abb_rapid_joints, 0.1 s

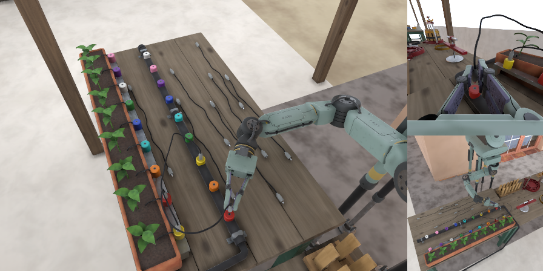R joints 109 73 -89 109 -30 52 -77, 666 -193 104, 65 75 -12, 76 -65 1, 11. Torso joints 611. Base. Camera 885 103 841, -26 -57 -78, -91 41 0
MoveAbsJ [108.7,73.3,-89.3,108.7,-29.5,51.8,-77.4], vmax, fine, tool0;
g_MoveTo 10.8;
Set_torso [611.1];
Set_base [0.0,0.0,0.0];

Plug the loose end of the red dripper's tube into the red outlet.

MoveAbsJ [108.8,72.2,-90.2,108.3,-30.2,52.0,-78.3], vmax, fine, tool0;
g_MoveTo 0.2;
Set_base [-0.1,0.2,0.0];
